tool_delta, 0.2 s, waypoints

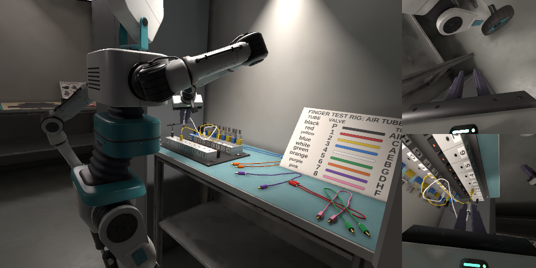R -74 191 1157, -12 70 71, -97 7 -24, 12. L -468 694 1182, 51 85 13, -84 52 -16, 30. Base. Camera 1207, 1 21 98, 100 -5 0

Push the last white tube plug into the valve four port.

R540490498498493508488 L500500500 B500500500
